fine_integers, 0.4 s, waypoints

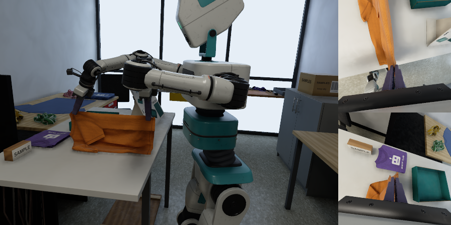R 645 -249 174, 39 -34 -85, -27 -93 25, 4. L 289 -149 170, -7 -25 -97, -27 -93 26, 4. Base. Camera 377 981 480, -16 -96 -24, -99 15 4
64451,-24896,17431,27412,-3009,6293,391,28925,-14894,16997,28515,-4080,-533,400,0,0,0

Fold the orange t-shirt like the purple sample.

64457,-24880,17414,27404,-3000,6296,0,28922,-14807,16954,28600,-4091,-515,0,11,-2,-2
